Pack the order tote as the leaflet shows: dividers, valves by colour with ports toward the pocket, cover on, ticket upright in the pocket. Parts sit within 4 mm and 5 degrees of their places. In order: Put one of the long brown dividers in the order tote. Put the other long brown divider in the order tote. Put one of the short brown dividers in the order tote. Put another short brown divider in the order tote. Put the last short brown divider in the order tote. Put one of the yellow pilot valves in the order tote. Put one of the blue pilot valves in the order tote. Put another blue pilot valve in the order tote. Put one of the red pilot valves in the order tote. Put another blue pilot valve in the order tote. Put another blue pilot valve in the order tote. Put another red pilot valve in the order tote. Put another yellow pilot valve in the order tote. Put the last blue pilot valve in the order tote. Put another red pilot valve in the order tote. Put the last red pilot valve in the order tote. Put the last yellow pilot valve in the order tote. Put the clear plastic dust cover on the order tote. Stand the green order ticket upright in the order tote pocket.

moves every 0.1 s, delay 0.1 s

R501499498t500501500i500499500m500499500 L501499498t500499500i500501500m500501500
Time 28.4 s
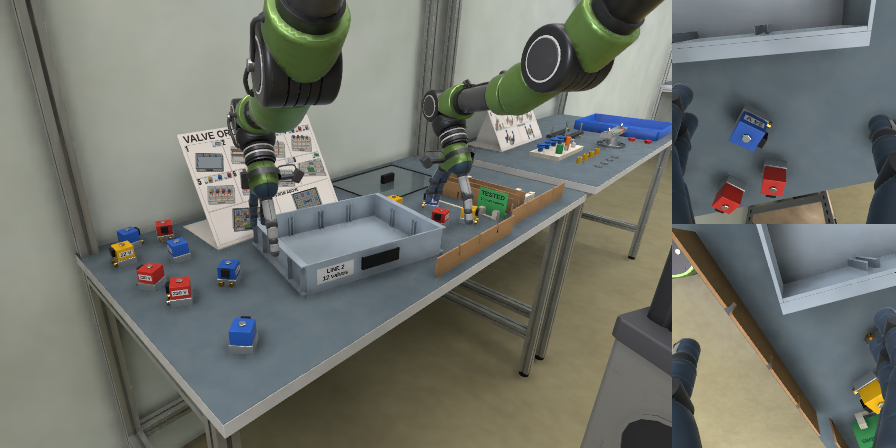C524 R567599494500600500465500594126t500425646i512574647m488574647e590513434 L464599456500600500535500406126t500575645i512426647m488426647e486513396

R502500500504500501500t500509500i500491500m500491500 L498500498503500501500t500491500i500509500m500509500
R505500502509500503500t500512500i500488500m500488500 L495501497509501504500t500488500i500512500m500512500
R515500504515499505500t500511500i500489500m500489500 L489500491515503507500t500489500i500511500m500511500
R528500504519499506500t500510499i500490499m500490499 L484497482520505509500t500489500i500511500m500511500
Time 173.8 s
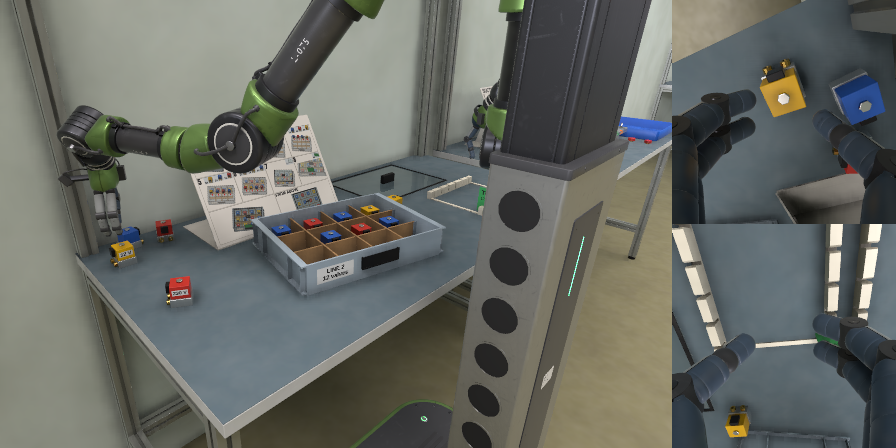C524 R613593584500600500568500427043t500469646i512530647m488530647e595564495 L375605480500600500472500596043t500531646i512471647m488471646e462546437

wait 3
L501499500
hold
hold
L502505500t500505500i500494500m500494501
L503511500
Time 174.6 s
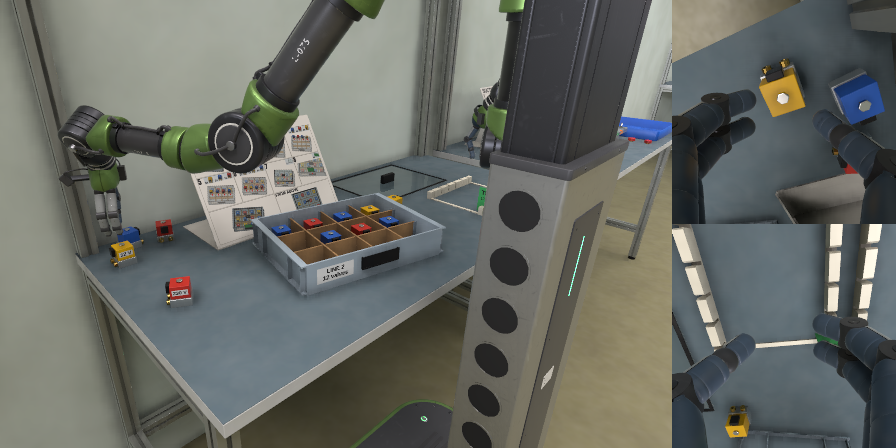C524 R613593584500600500568500427043t500469646i512530647m488530647e595564495 L375605480500600500473500596043t500531646i512471647m488471646e462546437

L503517500t500505500m500495500
L502520500
L502522500
L501522500
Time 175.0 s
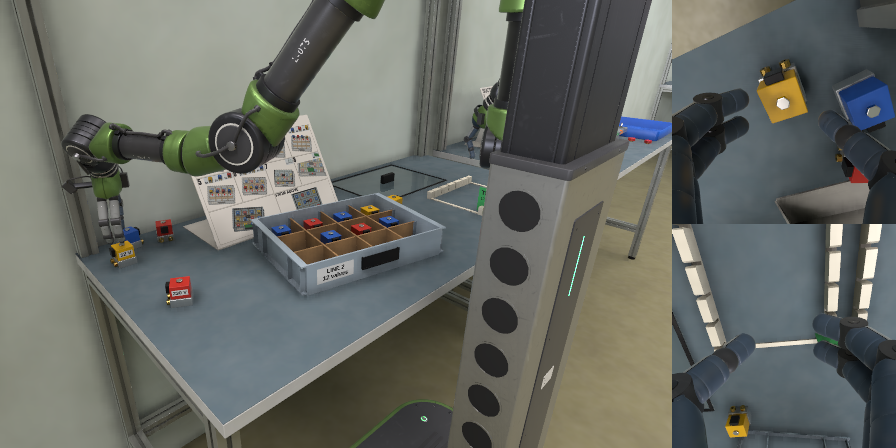C524 R613593584500600500568500427043t500469646i512530647m488530647e595564495 L375611480500600500473500596053t500536646i512465647m488465647e462546437

L501518499
L501513499
L501507499
hold
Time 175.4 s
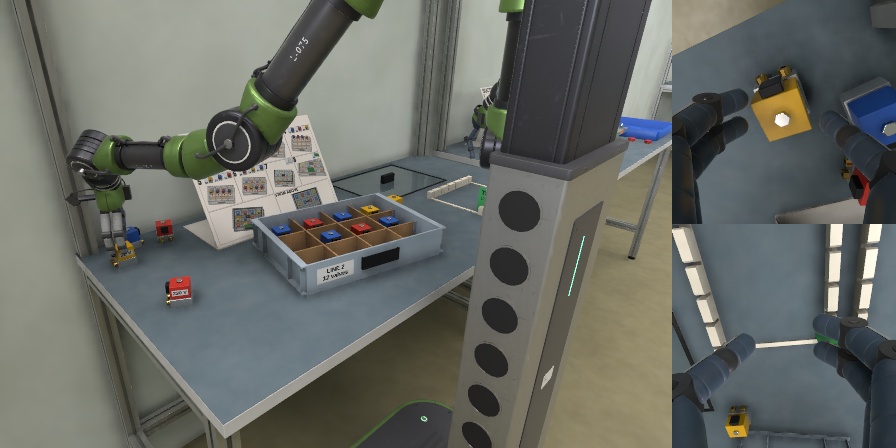C524 R613593584500600500568500427043t500469646i512530647m488530647e595564495 L375618480500600500473500596054t500536646i512465647m488465647e461545438

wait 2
Lt500495500i500505500m500505500
hold
Lt500495500i500506500m500505500
Lt500494500i500502500m500505500
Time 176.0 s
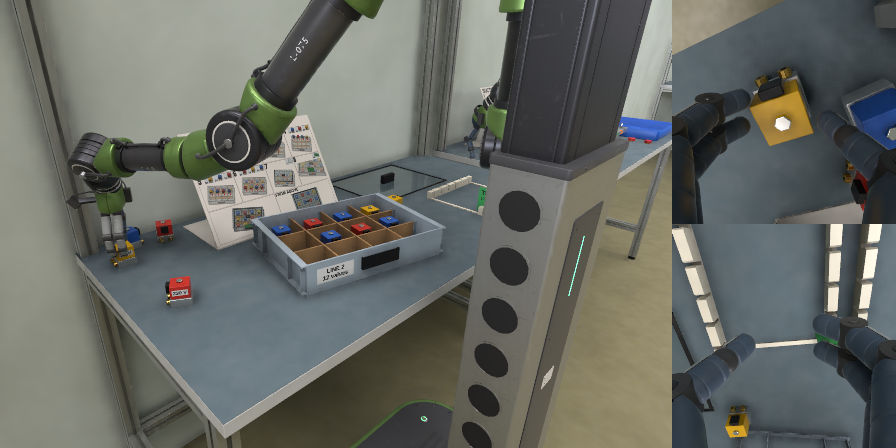C524 R613593584500600500568500427043t500469646i512530647m488530647e595564495 L375618480500600500473500596047t500532646i512468647m488469647e461545438

Lt500495500i500500499m500505500
Lt500494500m500505500
Lt500499500m500505500
Lm500505500
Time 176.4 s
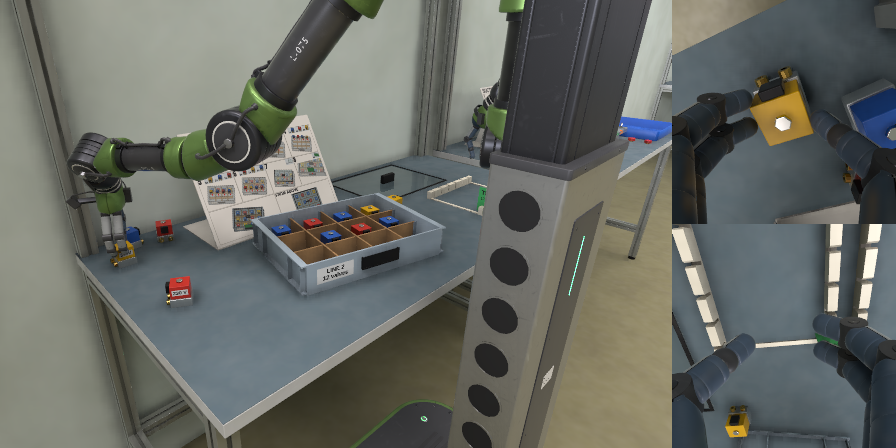C524 R613593584500600500568500427043t500469646i512530647m488530647e595564495 L375618480500600500473500596040t500528646i512468647m488474647e461545438

Lm500502500
Lt500492498i500504500m500504499
Lt500486496i500508499m500507498
Lt500487496
L502493499500503500500t500488496i500509498m500508497
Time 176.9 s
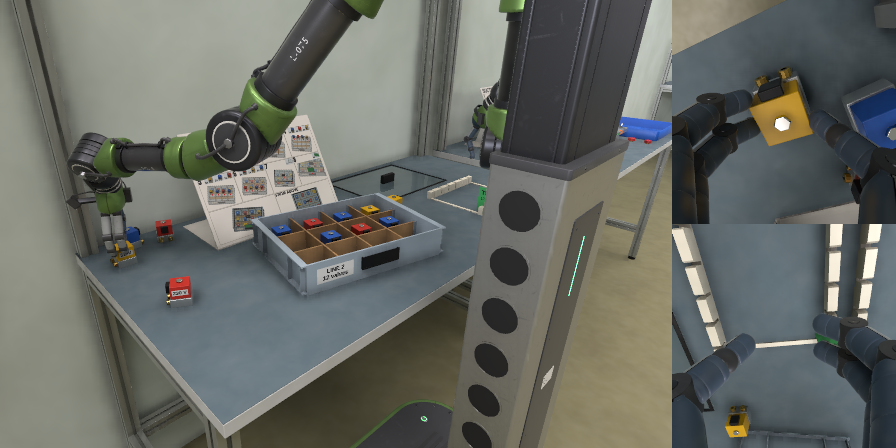C524 R613593584500600500568500427043t500469646i512530647m488530647e595564495 L375618480500600500473500596037t500526645i512469646m488475647e461545438

L504481499500509500500t500489497m500509497
L512471496500521500500m500510497
L526467493500536500500t500489497
L539471489500548501500t500488497i500510498m500511497
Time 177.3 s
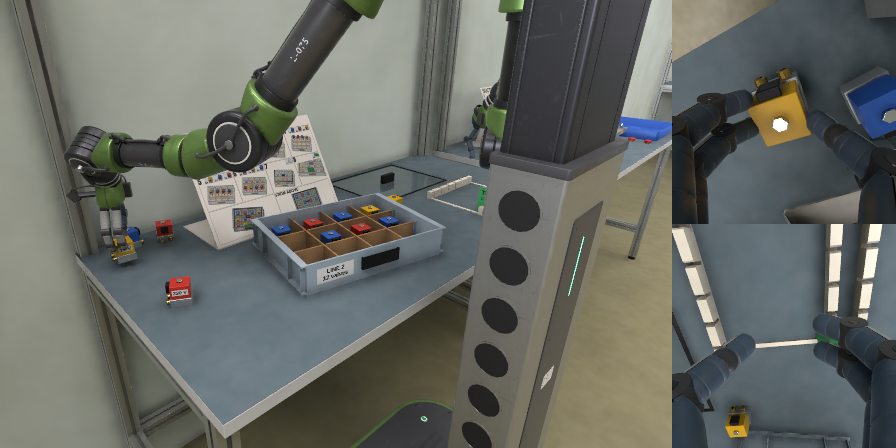C524 R613593584500600500568500427043t500469646i512530647m488530647e595564495 L378612480500600500487500599036t500525645i512469646m488475646e463546436

L546479488500555502500t500486496i500511498m500512497
L542486491499557505500t500485495i500512497m500514496
L530490498500557510500
L515491508500555516500i500512497
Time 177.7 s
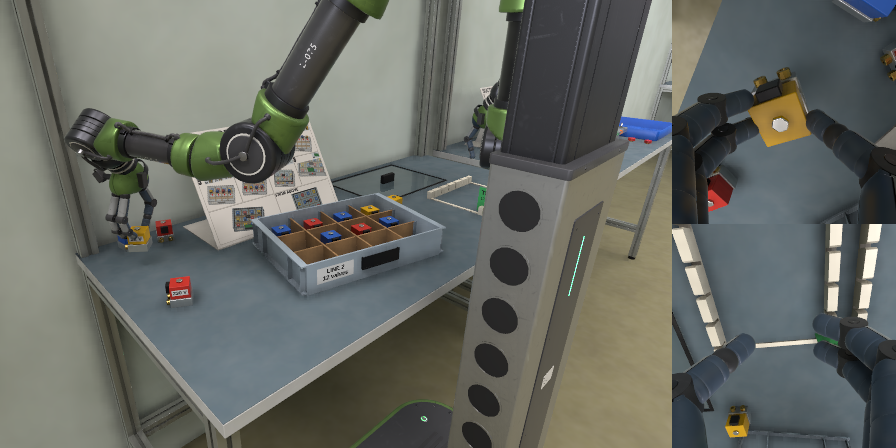C524 R613593584500600500568500427043t500469646i512530647m488530647e595564495 L391605476495600500549502587035t500525645i512470646m488475646e469551435

L503492516499552522500
L497492520498550527500
L496493520495549529500
L499494517492549528500
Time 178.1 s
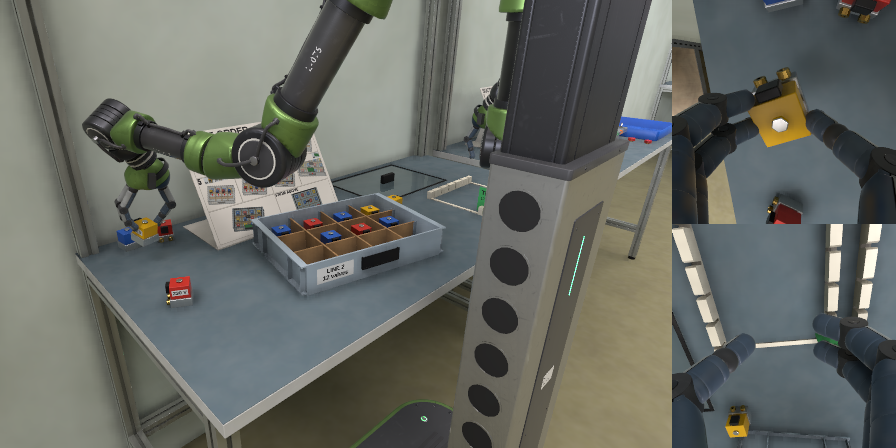C524 R613593584500600500568500427043t500469646i512530647m488530647e595564495 L392603482471595510587522543035t500524645i512470646m488475646e474553437

L502494514489550526500
L507495511485550523500
L511495508482551520500
L516495505479551518500
